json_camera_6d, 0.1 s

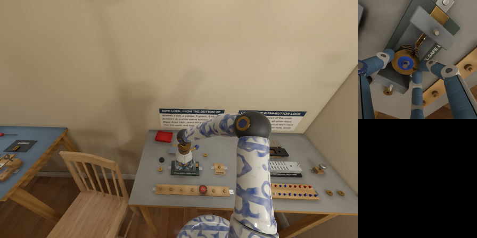R 27 276 841, 0 77 64, 7 64 -76, 30, tips 0 -50 147, 8 5 145, -9 5 145. Base. Camera 805, 0 -77 -64
{"arm": {"position": [0.027, 0.276, 0.841], "rotation": [0.997, -0.050, 0.053, 0.072, 0.642, -0.764], "gripper": 0.030, "thumb": [0.000, -0.050, 0.147], "index": [0.008, 0.005, 0.145], "middle": [-0.009, 0.005, 0.145]}, "base": [0.000, 0.000, 0.000]}

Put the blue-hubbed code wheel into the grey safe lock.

{"arm": {"position": [0.027, 0.277, 0.841], "rotation": [0.997, -0.050, 0.053, 0.073, 0.640, -0.765], "gripper": 0.015, "thumb": [0.000, -0.038, 0.146], "index": [0.005, -0.002, 0.142], "middle": [-0.006, -0.001, 0.143]}, "base": [0.000, 0.000, 0.000]}
